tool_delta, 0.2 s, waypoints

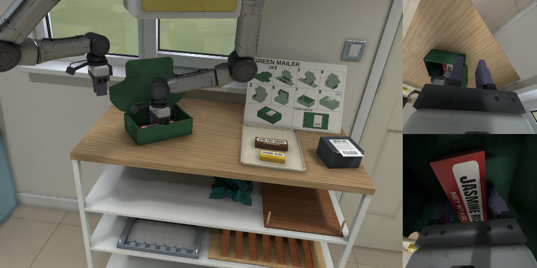R -133 642 1204, 0 100 0, -50 0 87, 71. L -351 477 1168, 0 100 0, -51 0 86, 28. Base. Camera 659, 3 48 88, 100 -6 0

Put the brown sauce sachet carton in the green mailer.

R486500411500500500500 L501500499500500499500 B500500500
